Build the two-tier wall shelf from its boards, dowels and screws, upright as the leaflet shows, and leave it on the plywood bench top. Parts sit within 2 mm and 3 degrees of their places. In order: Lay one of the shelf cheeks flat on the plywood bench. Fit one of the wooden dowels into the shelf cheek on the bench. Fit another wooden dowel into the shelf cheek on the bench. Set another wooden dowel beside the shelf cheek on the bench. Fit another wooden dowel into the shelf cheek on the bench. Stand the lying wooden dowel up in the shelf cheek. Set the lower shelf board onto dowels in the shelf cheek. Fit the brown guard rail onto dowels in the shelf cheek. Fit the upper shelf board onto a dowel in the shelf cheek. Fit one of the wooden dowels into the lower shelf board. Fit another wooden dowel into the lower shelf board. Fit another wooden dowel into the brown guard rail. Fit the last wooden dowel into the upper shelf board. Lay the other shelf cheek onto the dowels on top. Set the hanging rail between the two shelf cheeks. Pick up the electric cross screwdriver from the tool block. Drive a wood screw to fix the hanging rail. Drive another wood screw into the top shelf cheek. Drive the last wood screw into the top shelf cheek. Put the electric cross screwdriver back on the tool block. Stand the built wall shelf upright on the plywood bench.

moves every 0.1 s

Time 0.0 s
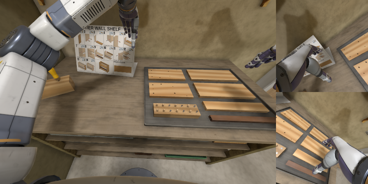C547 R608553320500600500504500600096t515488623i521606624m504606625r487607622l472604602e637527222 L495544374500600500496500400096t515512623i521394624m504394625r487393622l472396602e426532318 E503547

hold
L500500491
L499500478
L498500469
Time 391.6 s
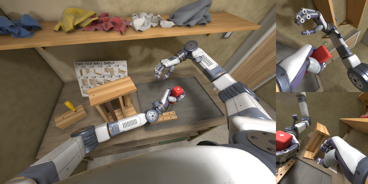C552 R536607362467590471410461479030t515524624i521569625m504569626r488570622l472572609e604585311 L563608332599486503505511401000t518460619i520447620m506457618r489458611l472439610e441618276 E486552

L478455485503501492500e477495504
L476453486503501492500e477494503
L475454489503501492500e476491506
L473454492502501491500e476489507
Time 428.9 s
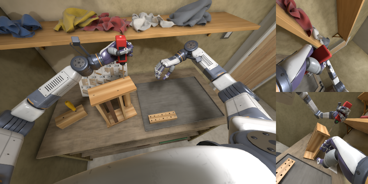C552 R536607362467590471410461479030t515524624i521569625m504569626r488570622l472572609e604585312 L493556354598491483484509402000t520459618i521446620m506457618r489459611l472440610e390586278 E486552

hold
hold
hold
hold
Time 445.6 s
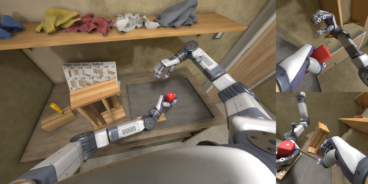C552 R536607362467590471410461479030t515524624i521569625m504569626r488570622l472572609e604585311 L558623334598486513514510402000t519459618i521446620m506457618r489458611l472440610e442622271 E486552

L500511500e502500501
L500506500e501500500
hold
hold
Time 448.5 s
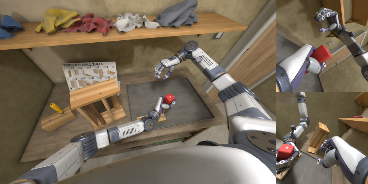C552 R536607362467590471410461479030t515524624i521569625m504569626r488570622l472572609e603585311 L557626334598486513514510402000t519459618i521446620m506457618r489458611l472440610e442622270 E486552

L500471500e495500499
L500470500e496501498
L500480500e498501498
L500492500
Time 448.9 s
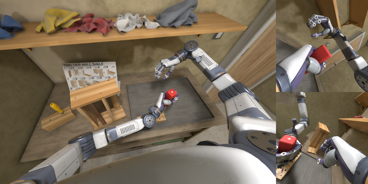C552 R536607362467590471410461479030t515524624i521569625m504569626r488570622l472572609e604585311 L557616334598486513514510402000t519459618i521446620m506457618r489458611l472440610e440622270 E486552

hold
hold
L498490499
L493480498500500500500
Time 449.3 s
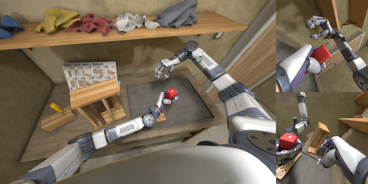C552 R536607362467590471410461479030t515524624i521569625m504569626r488570622l472572609e603585311 L556613333598486513514510402000t519459618i521446620m506457618r489458611l472440610e440622270 E486552

L480473496501501498500
L468471493502502496500e467496499
L460469491502502495500e461494498
L459470491501503494500e461494495
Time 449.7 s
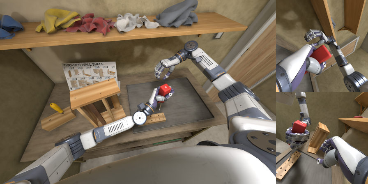C552 R536607362467590471410461479030t515524624i521569625m504569626r488570622l472572609e604585311 L543601330597480511513511401000t519459618i521446620m506457618r489458611l472440610e429621269 E486552

L460470491500504494500e462493493
L461469492500505494500e463491493
L461468492500505494500e464489493
L461468493499505494500e465488492
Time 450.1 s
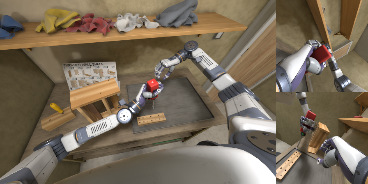C552 R536607362467590471410461479030t515524624i521569625m504569626r488570622l472572609e603585311 L527588327596472505508510401000t519459618i521446620m506457618r489458611l472440610e413618266 E486552

L462467494498506494500e467487491
L462466494499507495500e469487490
L462466495499507496500e470488488
L462466496499507497500e474491486
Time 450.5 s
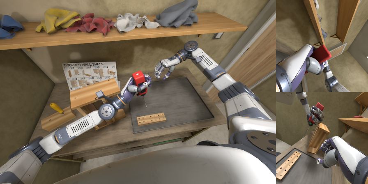C552 R536607362467590471410461479030t515524624i521569625m504569626r488570622l472572609e604585311 L511574324594465497499507400000t519459618i521446620m506457618r489458611l472440610e400613261 E486552

L462465497499507497500e482498481
L461466498499507498500e492507476
L461467499499507500500e495506479
L460468500500506503500e491498487
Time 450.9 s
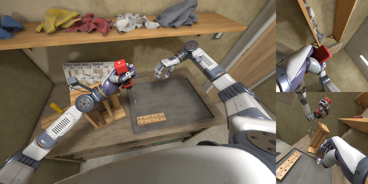C552 R536607362467590471410461479030t515524624i521569625m504569626r488570622l472572609e604585311 L494561323593464488489506401000t519459618i521446620m506457618r489458611l472440610e394613253 E486552

L459468501501506504500e485490494
L458469502502506505500e482485498
L457469503504505507500e480481501
L459471503505505509500e481479503
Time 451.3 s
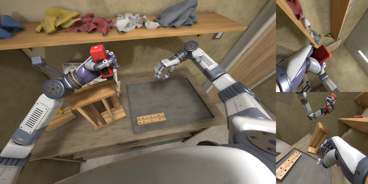C552 R536607362467590471410461479030t515524624i521569625m504569626r488570622l472572609e604585311 L477548323594473480481508402000t519459618i521446620m506457618r489458611l472440610e387607251 E486552

L462475503505504509500e483479503
L466480503504503508500
L474490503503502507500
L482499502503502505500
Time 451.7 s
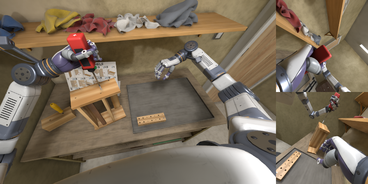C552 R536607362467590471410461479030t515524624i521569625m504569626r488570622l472572609e604585311 L464543324596485475476510403000t519459618i521446620m506457618r489458611l472440610e381600252 E486552

L491508501502501503500
L497512500
L500509500500500501500
L501503500
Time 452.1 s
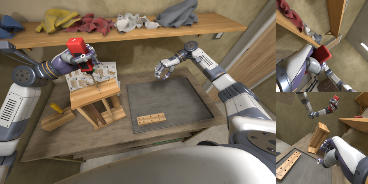C552 R536607362467590471410461479030t515524624i521569625m504569626r488570622l472572609e604585311 L462546325596486474476511404000t519459618i521446620m506457618r489458611l472440610e382602250 E486552

hold
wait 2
L500502499
L500505498
L500507498
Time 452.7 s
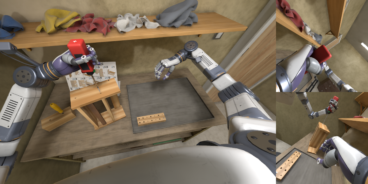C552 R536607362467590471410461479030t515524624i521569625m504569626r488570622l472572609e604585311 L463548324596486474476511404000t519459618i521446620m506457618r489458611l472440610e382602249 E486552

L500506499
L500505500
L500504500
L501504500
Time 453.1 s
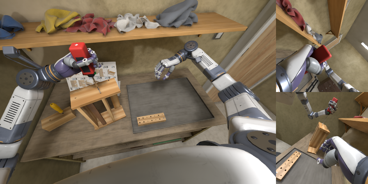C552 R536607362467590471410461479030t515524624i521569625m504569626r488570622l472572609e604585311 L463550324596486474476511404000t519459618i521446620m506457618r489458611l472440610e383604248 E486552

L501503500
L500502500
hold
hold
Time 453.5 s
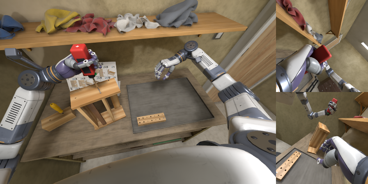C552 R536607362467590471410461479030t515524624i521569625m504569626r488570622l472572609e604585311 L463551324596486474476511404000t519459618i521446620m506457618r489458611l472440610e383604248 E486552

hold
L500504499
L501508499
L501509500
L502509501
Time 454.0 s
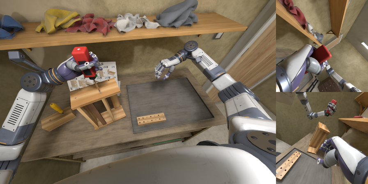C552 R536607362467590471410461479030t515524624i521569625m504569626r488570622l472572609e604585311 L463554324596486474476511404000t519459618i521446620m506457618r489458611l472440610e384606247 E486552

L502508501
L502508500
L501509501
L500510502
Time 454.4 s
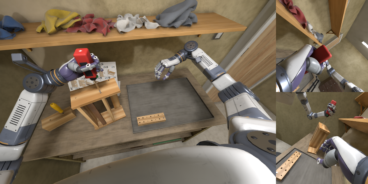C552 R536607362467590471410461479030t515524624i521569625m504569626r488570622l472572609e603585312 L463555325596488474476512404000t520459618i521446620m506457618r489458611l472440610e384606248 E486552

L500511503
hold
hold
L498511503
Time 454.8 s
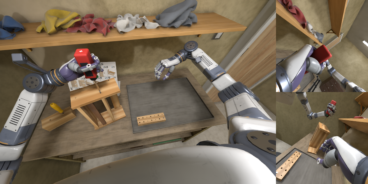C552 R536607362467590471410461479030t515524624i521569625m504569626r488570622l472572609e603585312 L463556325596489474476512404000t520459618i521446620m506457618r489458611l472440610e384606248 E486552

hold
hold
L499511503
hold
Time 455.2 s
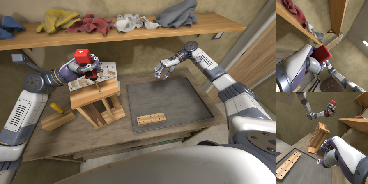C552 R536607362467590471410461479030t515524624i521569625m504569626r488570622l472572609e603585312 L463556325596489475476512404000t520459618i521446620m506457618r489458611l473440610e384606247 E486552

hold
L499511503
hold
hold
